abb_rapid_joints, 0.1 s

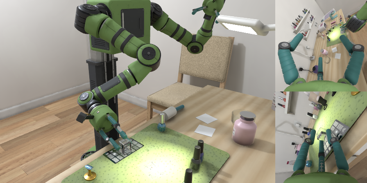R joints 67 -18 132 119 29 -102 90, 442 -400 38, 96 -20 -21, -28 -83 -49, 35. L joints 41 36 -3 122 -78 73 -28, 443 90 393, 27 -95 -16, -95 -23 -20, 102. Torso joints 653. Camera 855 -799 433, -61 69 -38, 75 66 -1
T_ROB_R: MoveAbsJ [66.5,-18.4,131.9,118.7,28.7,-101.6,90.0], vmax, fine, tool0;
T_ROB_R: g_MoveTo 34.6;
T_ROB_L: MoveAbsJ [41.0,36.2,-2.9,121.9,-78.1,72.9,-28.0], vmax, fine, tool0;
T_ROB_L: g_MoveTo 102.0;
Set_torso [653.3];

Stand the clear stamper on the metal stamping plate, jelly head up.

T_ROB_R: MoveAbsJ [67.2,-18.7,131.6,119.9,28.3,-101.9,90.6], vmax, fine, tool0;
T_ROB_R: g_MoveTo 28.7;
